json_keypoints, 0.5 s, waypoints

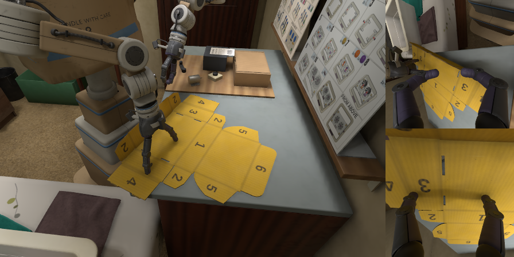R 483 -115 16, 18 3 -98, -16 99 0, 126, tips 0 -74 146, 0 74 146. L 323 80 105, 12 -59 -80, -37 72 -59, 39, tips 0 28 130, 0 -28 131. Base. Camera 844 -422 535, -46 58 -67, 78 62 1
{"right": {"points": [461.3, -118.6, 133.7, 495.3, -186.9, 15.7, 471.2, -42.8, 15.8], "thumb": [0.0, -74.0, 146.5], "index": [0.0, 74.3, 146.5]}, "left": {"points": [308.0, 150.8, 200.6, 311.5, 100.9, 87.5, 333.7, 58.4, 122.7], "thumb": [0.0, 28.5, 130.1], "index": [0.0, -27.6, 130.5]}, "base": [0.0, 0.0, 0.000]}

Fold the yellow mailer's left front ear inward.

{"right": {"points": [457.5, -116.6, 121.9, 491.2, -185.1, 6.8, 466.7, -50.4, 1.0], "thumb": [0.0, -67.5, 148.5], "index": [0.0, 47.8, 153.2]}, "left": {"points": [303.5, 156.3, 199.8, 305.9, 102.9, 88.4, 333.2, 63.8, 123.4], "thumb": [0.0, 28.7, 129.9], "index": [0.0, -27.7, 130.4]}}
